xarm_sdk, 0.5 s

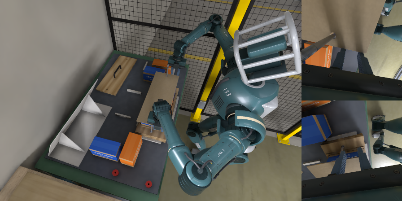R 392 -215 174, 1 7 -100, -100 1 -1, 30. L 392 215 177, 2 -7 -100, -100 0 -2, 30. Base. Camera 323 648 985, 16 -59 -79, -96 -28 1
right.set_servo_cartesian([391.8, -214.9, 174.5, -179.4, 4.2, -90.3])
right.set_gripper_position(230)
left.set_servo_cartesian([392.4, 215.0, 176.6, -179.0, -4.0, -90.0])
left.set_gripper_position(235)
base.move(0.0, 0.0, 0.0)

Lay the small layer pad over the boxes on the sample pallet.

right.set_servo_cartesian([391.3, -212.9, 146.6, -179.2, 4.8, -90.2])
left.set_servo_cartesian([391.8, 213.0, 148.1, -178.8, -4.6, -90.2])
